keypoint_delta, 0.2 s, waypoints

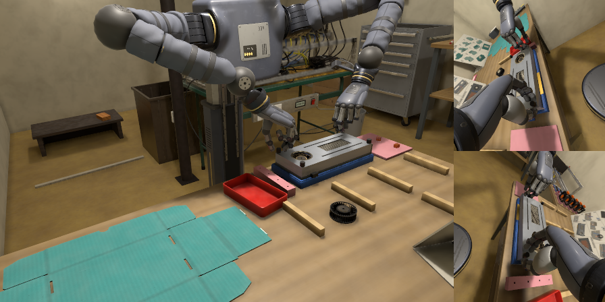R 128 389 846, 0 100 0, 99 0 12, 20, tips 15 29 124, 24 65 125, 7 64 125, -10 40 66, -21 39 60. L 349 388 973, 1 100 0, 70 -1 71, 20, tips 15 -29 124, 24 -64 125, 7 -64 125, -9 -40 66, -21 -39 60. Base. Camera 468, -2 43 90, 100 4 0

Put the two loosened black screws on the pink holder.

R501499500503500506494501494t500500500i500500500r500500499l500500500 L500500501507500498493500502t500500500i500500500m500500500r500500500l500500499
